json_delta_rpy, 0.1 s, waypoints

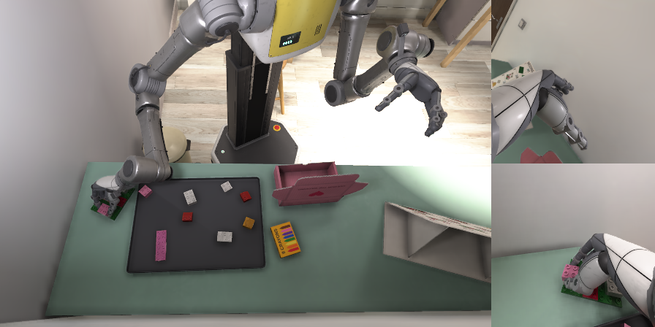R 229 -766 44, 34 -44 -83, -81 -58 -2, 13, tips 15 30 134, 18 71 135, 7 48 67, -11 46 60. L 524 17 440, 47 -86 -20, -88 -46 -10, 104, tips 9 10 133, 25 -112 135, 6 -113 135, -11 -113 131. Base. Camera 677 -520 943, -38 25 -89, 47 88 5

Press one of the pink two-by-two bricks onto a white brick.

{"right": {"position": {"x": 0.5, "y": 0.6, "z": -4.3}, "rotation": {"roll": 0.7, "pitch": 0.3, "yaw": 0.1}, "grip": 0.00, "thumb": {"thumb_x": 0.5, "thumb_y": 4.1, "thumb_z": -1.1}, "index": {"index_x": 0.2, "index_y": -4.3, "index_z": -1.0}, "middle": {"middle_x": 0.0, "middle_y": -0.1, "middle_z": 0.3}, "ring": {"ring_x": 0.0, "ring_y": -0.8, "ring_z": 0.5}}, "left": {"position": {"x": 0.8, "y": -1.8, "z": -0.2}, "rotation": {"roll": 0.1, "pitch": 0.0, "yaw": 0.0}}, "base": {"forward": 0.0, "left": -0.6, "turn_left": 0.0}}
